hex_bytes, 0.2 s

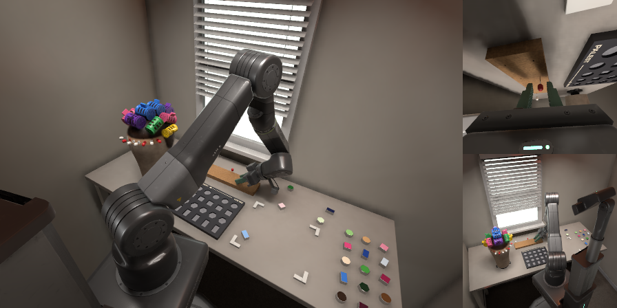R 79 623 736, -60 68 42, -58 0 -81, 28. Base. Camera 672, 4 56 83, 100 -6 0

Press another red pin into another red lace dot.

8037FE7FD800800800FFF800800800
